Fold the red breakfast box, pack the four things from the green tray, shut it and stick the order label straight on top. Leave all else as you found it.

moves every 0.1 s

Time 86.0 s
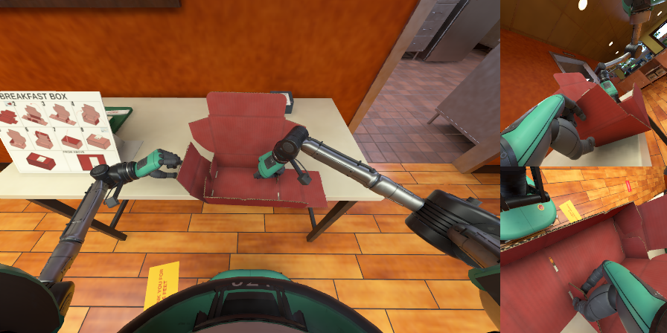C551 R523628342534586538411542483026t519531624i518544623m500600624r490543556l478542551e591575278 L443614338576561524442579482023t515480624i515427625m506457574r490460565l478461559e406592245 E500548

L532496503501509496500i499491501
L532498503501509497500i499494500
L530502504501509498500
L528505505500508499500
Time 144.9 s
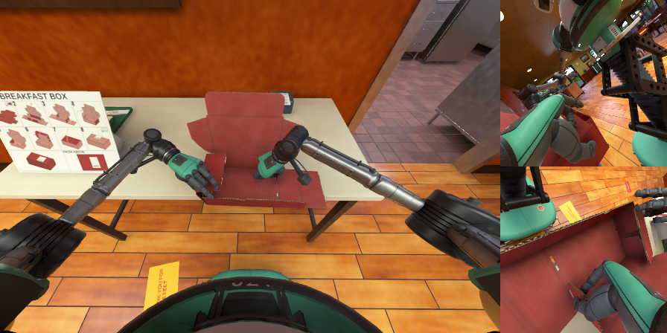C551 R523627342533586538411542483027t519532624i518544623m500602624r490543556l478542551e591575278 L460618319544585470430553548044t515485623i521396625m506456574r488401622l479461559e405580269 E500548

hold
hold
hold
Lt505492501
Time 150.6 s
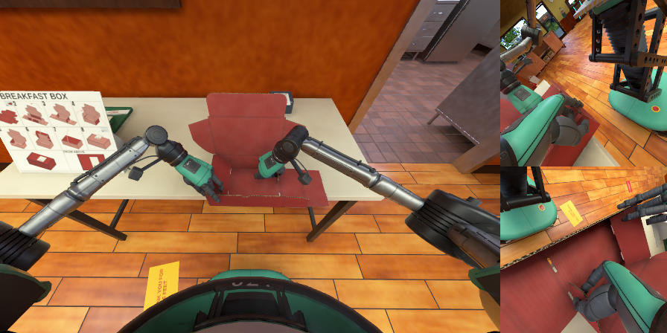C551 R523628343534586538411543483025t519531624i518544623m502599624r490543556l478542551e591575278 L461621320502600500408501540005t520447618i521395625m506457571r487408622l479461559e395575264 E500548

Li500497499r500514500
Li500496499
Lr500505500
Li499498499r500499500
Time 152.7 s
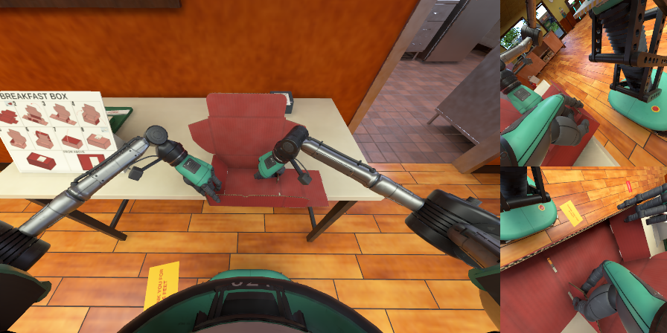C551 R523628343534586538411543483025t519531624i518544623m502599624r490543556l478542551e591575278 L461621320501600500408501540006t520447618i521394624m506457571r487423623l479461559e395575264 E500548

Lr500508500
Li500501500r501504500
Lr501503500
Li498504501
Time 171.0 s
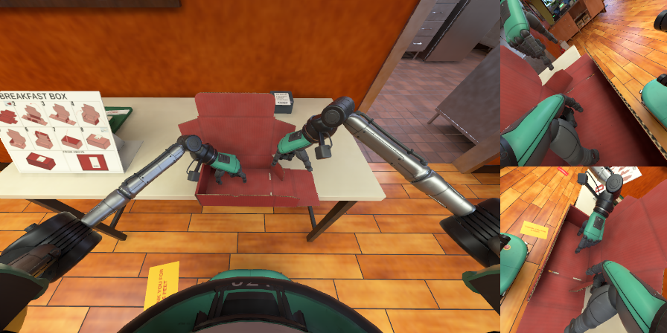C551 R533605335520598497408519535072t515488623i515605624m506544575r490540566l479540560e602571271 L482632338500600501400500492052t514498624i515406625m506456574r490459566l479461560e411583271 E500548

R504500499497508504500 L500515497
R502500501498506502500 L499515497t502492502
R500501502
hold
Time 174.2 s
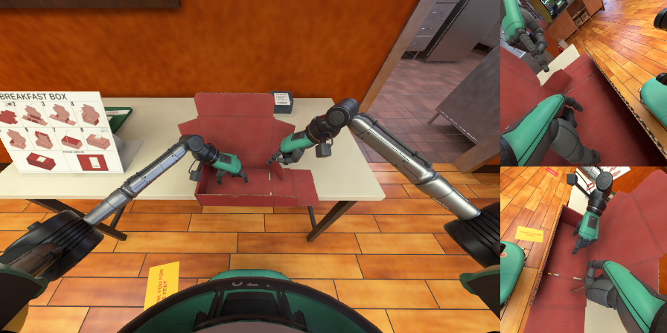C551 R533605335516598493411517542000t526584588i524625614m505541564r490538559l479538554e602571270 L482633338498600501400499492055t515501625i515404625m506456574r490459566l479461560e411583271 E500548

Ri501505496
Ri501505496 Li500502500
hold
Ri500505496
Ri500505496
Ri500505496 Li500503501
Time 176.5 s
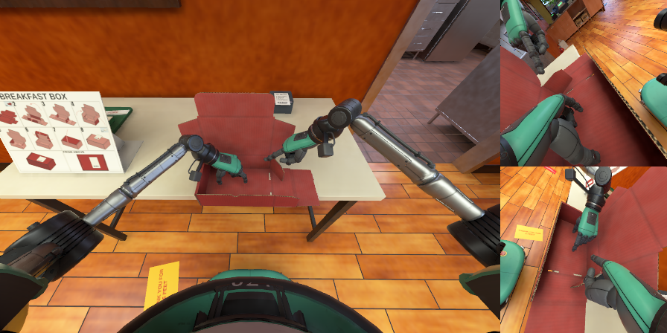C551 R538607335517598491413519545000t526584588i526640601m505541564r490538559l479538554e604571268 L482633338499600501400499492055t515501624i515405625m506456574r490459566l479461560e411583271 E500548

R544518505497511495500i501504495 Li500504500
R540519505497510496500i501504495
R530522504498508496500i500504495 Lt508496501
R517526502499505497500i500504495
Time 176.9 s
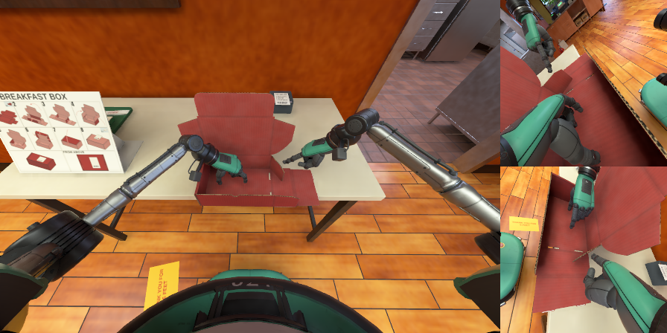C551 R554615336521597485421526556000t526584588i527642599m505541564r490538559l479538554e609569263 L482633338499600501400499492055t515501624i515406625m506456574r490459566l479461560e410583271 E500548

R504530500i500504495
R492529495499502499500 Lt509496501
R480518488499506499500
R472507483499509498500 Li501503501
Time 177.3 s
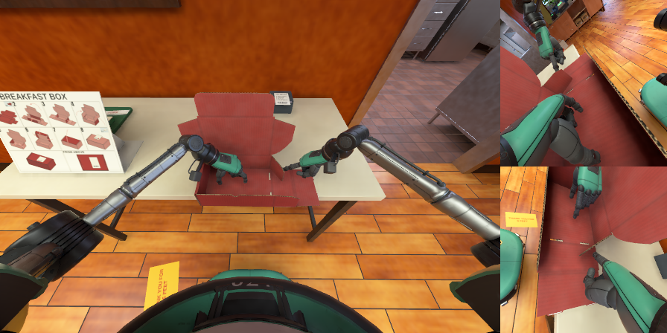C551 R552625333522596482425528560000t526584588i527646594m505541564r490538559l479538554e608572260 L482632338499600501400499493054t515501624i515406625m506456574r490459566l479461560e411583271 E500548

R467503482499511498500i500500501 Li500503501
R466502484498512498500i501500500
R466499488498514498500i502501498
R465498493498515498500i502501498
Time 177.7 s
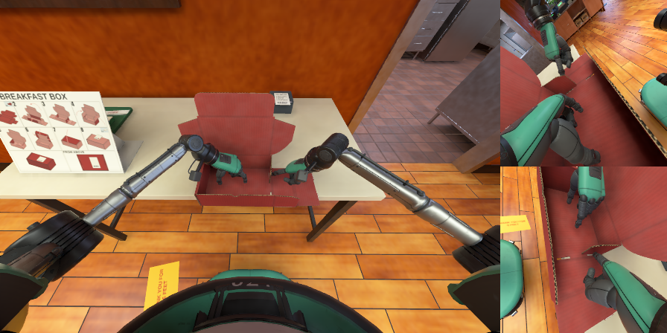C551 R539626326521595476438532571000t526584588i526646594m505541564r490538559l479538554e603577262 L482632338499600501400499493054t515501625i515406626m506456574r490459566l479461560e411583271 E500548

R464498498498516499500i503502497
R464499504499516499500i503499500
R465499510499515499500i502497503 Li500502501
R470499515500512499500i500495505
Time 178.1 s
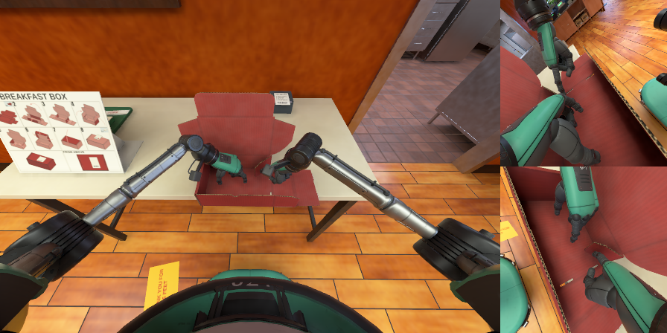C551 R524625327516594470456534583000t526584588i529644595m505541564r490538559l479538554e592583268 L482632338499600501400499493054t515501625i515406626m506456574r490459566l479461560e411583271 E500548

R479500520500507500500i498495506
R488501519i496497505
R495501512i495497504 Li501502500
R503500499i495501499
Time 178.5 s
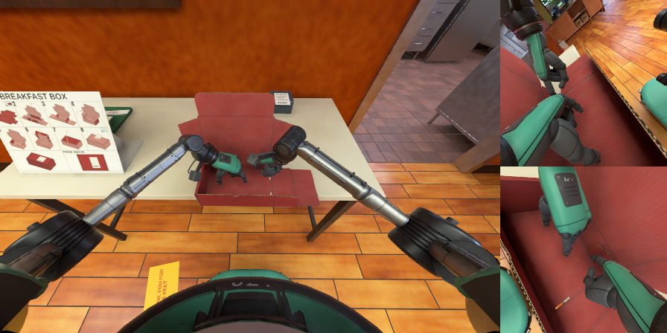C551 R518625333514594469461534585000t526584588i526637604m505541564r490538559l479538554e585584273 L482632338499600501400499493054t515500625i515406626m506456574r490459566l479461560e411583271 E500548

R513501484500497500500i496507492
R522501478500493500500i499508491 Li500502499
R528501483500488500500i503508491
R532500493500485500500i506505493
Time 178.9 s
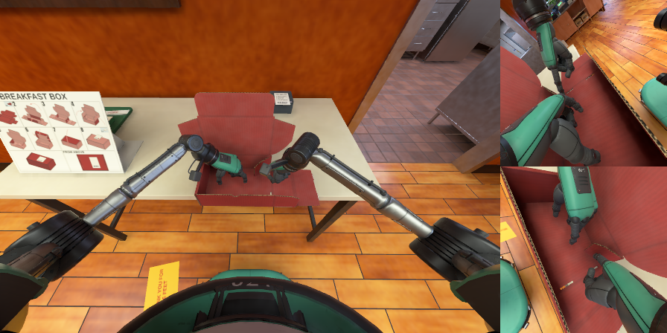C551 R526625326517594471453533582000t526584588i524645595m505541564r490538559l479538554e594582266 L482632339499600501400499492054t515500625i515407625m506456574r490459566l479461560e411583271 E500548

R534497500500484501500i507502496 Li500501500
R535495505501484501500i502498502 Lt508497500
R536493509502484502500i499497504 Li500501501
R529494509502487502500
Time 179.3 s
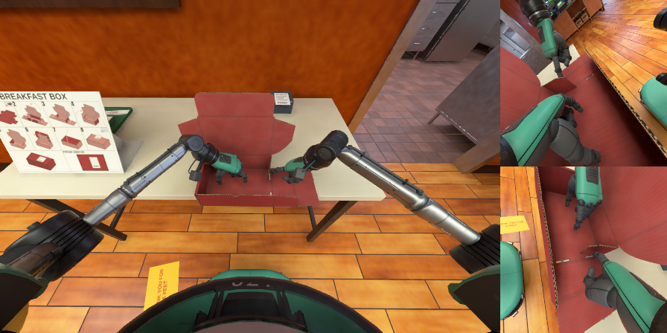C551 R541623327521595478435531569000t526584588i528645594m505541564r490538559l479538554e605575261 L482633338499600501400499493054t515500624i515406625m506456574r490459566l479461560e411583271 E500548

R516496506 Li500501501
Ri499499501
Lt508497501
hold
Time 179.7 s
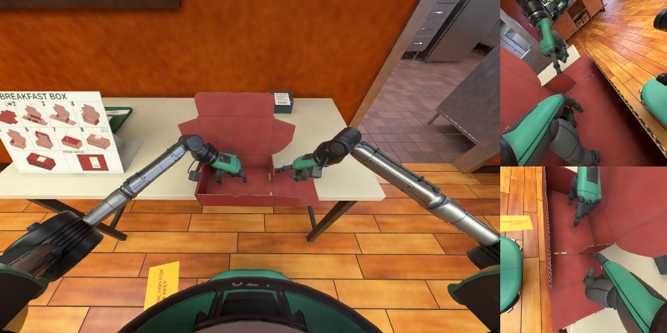C551 R546622329521596480431529566000t526584588i527643597m505541564r490538559l479538554e607573260 L482632338499600501400500493054t515500624i515406626m506456574r490459566l479461560e411583271 E500548

hold
R515505486500498505500 Li499500500
R531508470502496511500
R540510461503496514500
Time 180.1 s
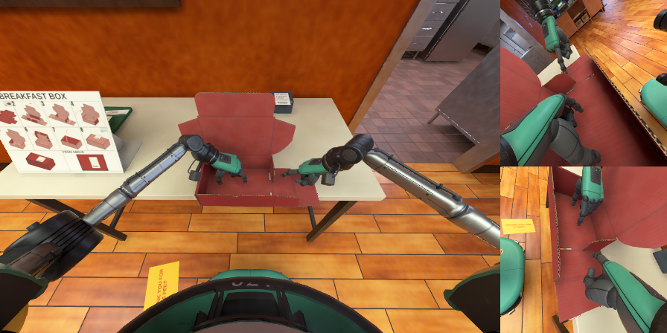C552 R552624322515597482427523564000t526584588i526643597m505541564r490538559l479538554e615569251 L482632338499600501400499493054t515500624i515406626m506456574r490459566l479461560e411583271 E500548

R539509461503496514500
R536509462502496513500 Lt508498501
R532507461501496511500 L497516496498499498500i500499499
R522505457499497505500 Li501499499
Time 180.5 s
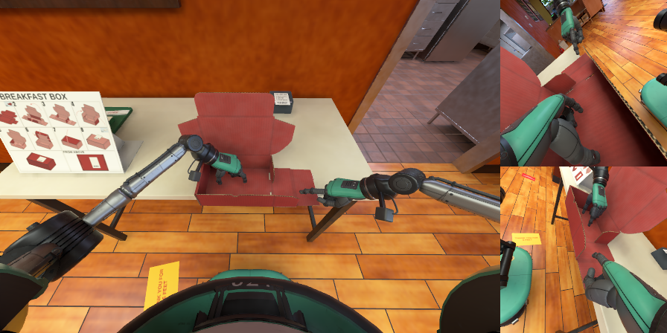C551 R566627306498599487420506560000t526584588i526643597m505541564r490538559l479538554e627540237 L482632338499600501400499493054t515501624i514407626m506456574r490459566l479461560e411583271 E500548

R510503456498498499500
R493502469497498497500 Li501498500
R478502487 L496515496
R468504502499499500500
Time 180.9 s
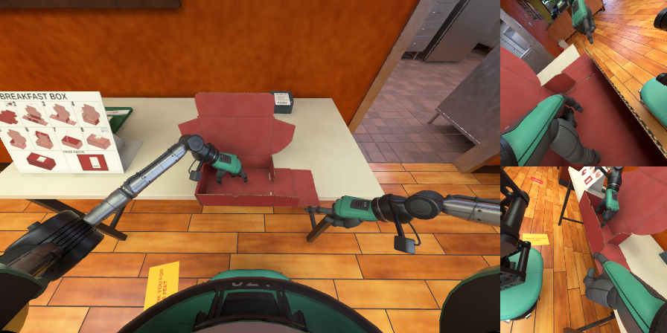C551 R565628293500599485419509558000t526584588i526643597m505541564r490538559l479538554e628526239 L482633339499600501400499492054t515500625i515406625m506456574r490459566l479461560e411583271 E500548

R467503513500499500500
R480500527499497497500e492571491
R493496539498494495500
R495494544499489493500
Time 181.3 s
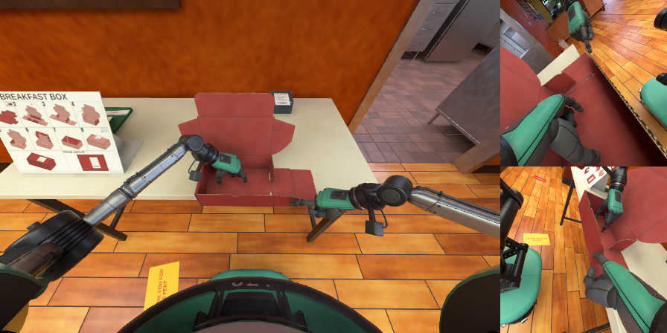C551 R556629303504599483417513554000t526584588i527643597m505541564r490538559l479538554e625553237 L482633339499600501400499492054t515500625i515406625m506456574r490459566l479461560e411583271 E500548

R492495543501486492500
R488495540503483491500
R486495536504482491500i499500500 Li500498501
R483495531505482491500i498500501 Lt508499501
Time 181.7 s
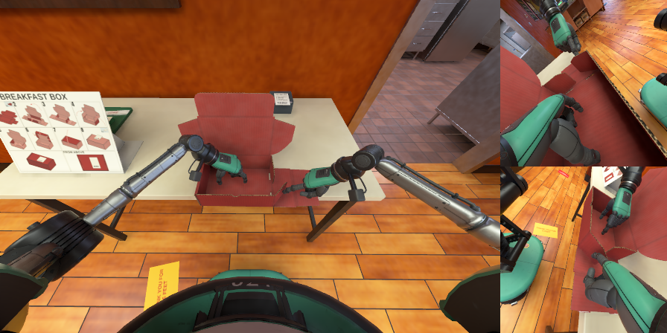C551 R553626319519598489408522534000t526584588i527642598m505541564r490538559l479538554e614570250 L482633338499600501400499492054t515500625i515406625m506456574r490459566l479461560e411583271 E500548

R482496526506483492500i497499502
R480497522506483493500i497500501
R479497520506482493500i498502498 Li500500499
R477497516506482493500i500504495 Lt508499500
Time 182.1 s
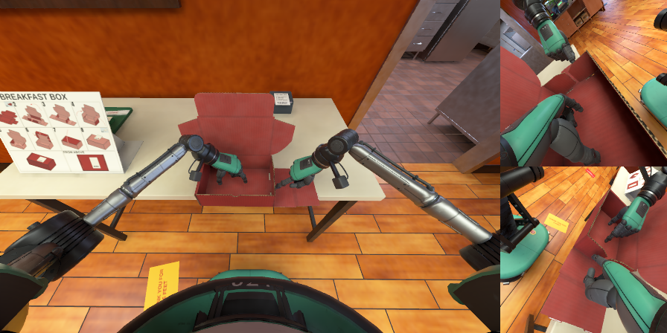C551 R545625328530595503405530512000t526584588i525641600m505541564r490538559l479538554e605575262 L482633338499600501400499492055t515501625i515405626m506456574r490459566l479461560e411583271 E500548

R475496513506482494500i502504495
R475497509506482494500i504504495 Li500501500
R475497507507481495500i505504495 Li500501500
R476498504507481497500i505503495 Lt508498500
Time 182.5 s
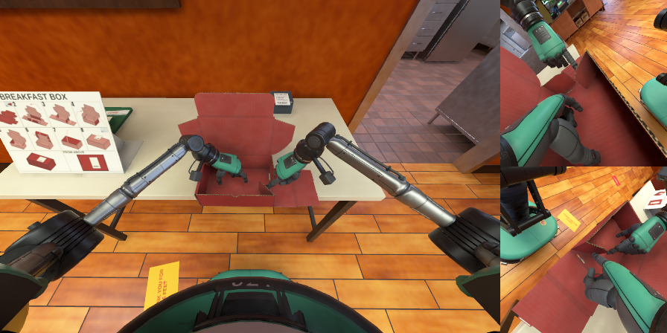C551 R536623333535591520408538490000t526584588i528645595m505541564r490538559l479538554e598576270 L482633338499600501400499492055t515501625i515404625m506456574r490459566l479461560e411583271 E500548

R478499501506482498500i504503495 Li500502500
R486500500503489499500i501504495
R494500501501496500500i498504495 L496515496i500503500
Ri494504494
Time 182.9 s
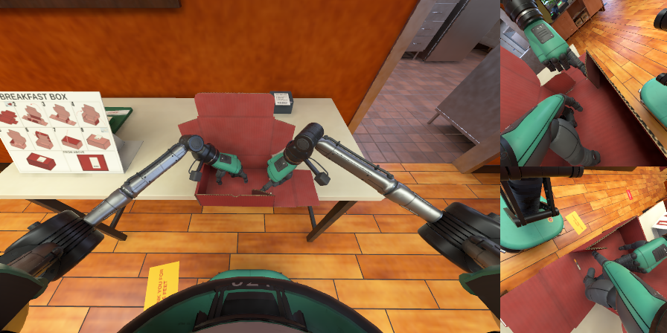C551 R530623334533589531412541477000t526584588i530647592m505541564r490538559l479538554e595576272 L482633338499600501400499492056t515501624i515404625m506456574r490459566l479461560e411583271 E500548

Ri492502496
Ri493500499 Li500504501
Ri496496505
R499500500i502492511
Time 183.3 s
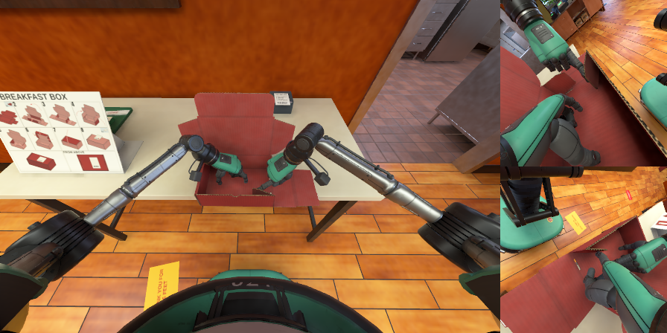C551 R530623334532589531411540477000t526584588i521647591m505541564r490538559l479538554e595577272 L482633338499600501400499492056t515501624i515404625m506456574r490459566l479461560e411583271 E500548

Ri508492510 Li500504501
Ri509491510 Lt508497501i500505501
Ri510494506
Ri508499500
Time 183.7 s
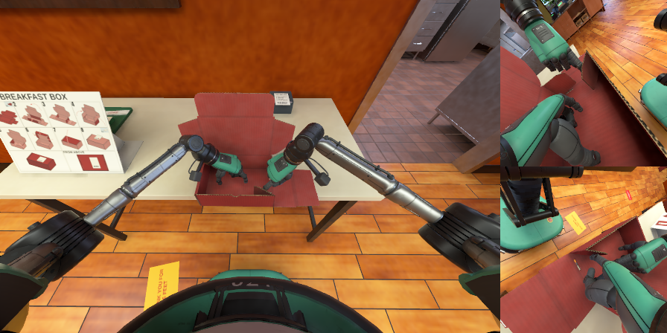C551 R530623333532589531411540477000t526584588i530637604m505541564r490538559l479538554e596577272 L482633338499600501400499492056t515501624i515405625m506456574r490459566l479461560e411583271 E500548

Ri504506492
Ri497506493
R495501495500497500500i491509490 Lt509496501i501505501
R488501487500494500500i491509490
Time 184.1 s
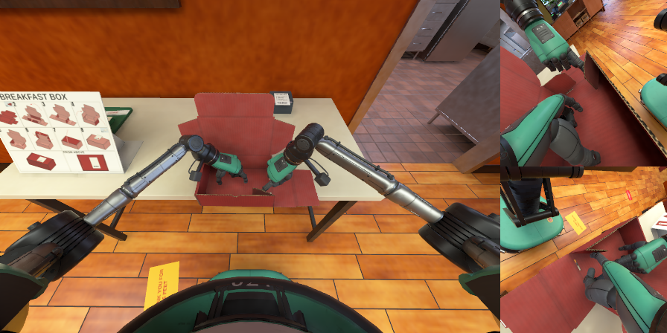C551 R529623333532589532412540476000t526584588i529642598m505541564r490538559l479538554e596577272 L482633338499600501400499492056t515502624i515405625m506456574r490459566l479461560e411583271 E500548

R487501486500494500500i490507492 Li500506501
Ri493503495 Li500506501
R505500504498503500500i499499501 Lt508495502
R517499514497511501500i508496505
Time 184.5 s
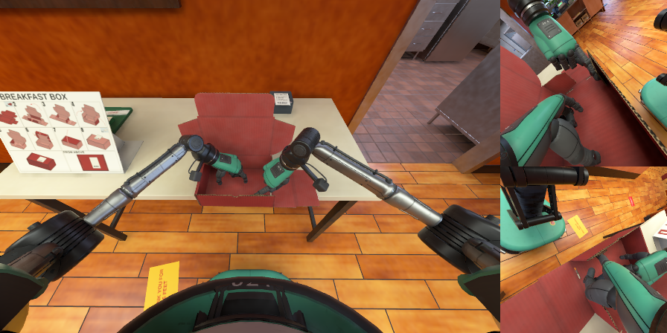C551 R527623330531589532412540473000t526584588i519647591m505541564r490538559l479538554e596577271 L482633338499600501400499492055t515501624i515406626m506456574r490459566l479461560e411583271 E500548

R523499516496516501500i510492510
R523500508495518502500i509492510
R522500501494518503500i507495506 Lt508495500
R522500497494518504500i501501499
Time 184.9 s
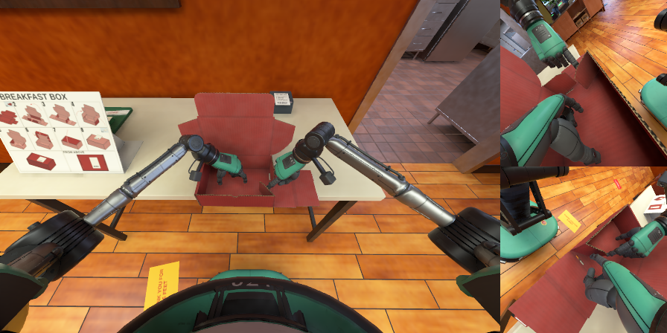C551 R537623332534592518407536493000t526584588i530639602m505541564r490538559l479538554e599576269 L482633338499600501400499492054t515501625i515407626m506456574r490459566l479461560e411583271 E500548

R521500494494517504500i498504495 Li500504500
R522500490494517505500i496504495
R522501487495517506500
R522503486496517507500 Li500503501
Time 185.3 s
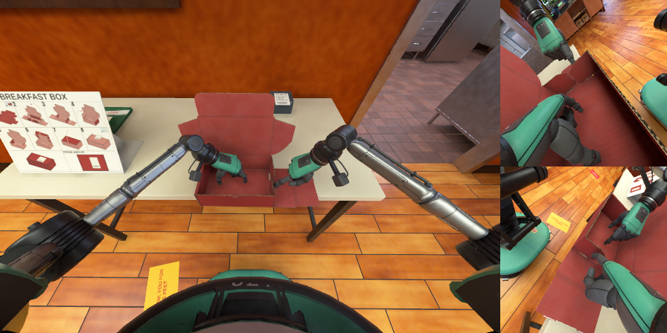C551 R546623328529596503405529514000t526584588i527643597m505541564r490538559l479538554e606574261 L482633338499600501400499492054t515501624i515407625m506456574r490459566l479461560e411583271 E500548

R520507483499515509500
R517512480503513511500
R515516477506512512500
R515517477507512513500 Lt507495501i500503500
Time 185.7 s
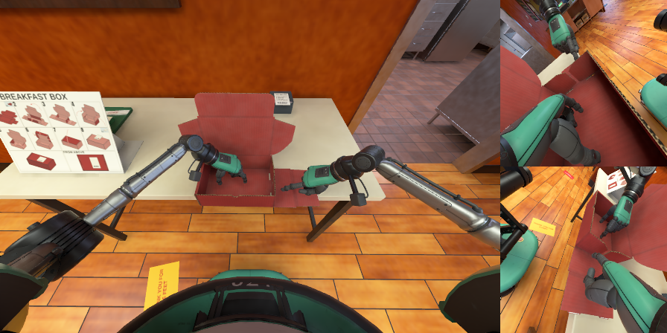C551 R554627319515599501407514534000t526584588i527643597m505541564r490538559l479538554e617567245 L482633338499600501400500492054t515501624i515407626m506456574r490459566l479461560e411583271 E500548

R514517477507512513500
R514517477507511513500
R513516478506511513500 Li500502500
R512514479506510512500
